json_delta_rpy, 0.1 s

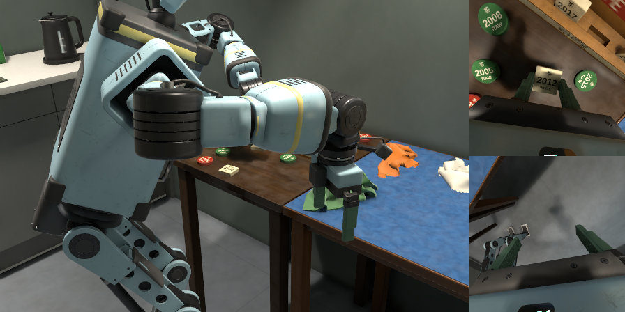R 336 -507 956, 0 0 -100, 0 -100 0, 110. L 419 191 810, 16 20 -97, 76 -65 0, 47. Base. Camera -29 -1198 1442, 23 88 -42, 96 -27 -4

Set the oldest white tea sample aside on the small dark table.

{"left": {"position": {"x": -0.9, "y": -0.5, "z": -5.0}, "rotation": {"roll": 0.1, "pitch": 0.0, "yaw": 0.3}, "grip": 0.33}}
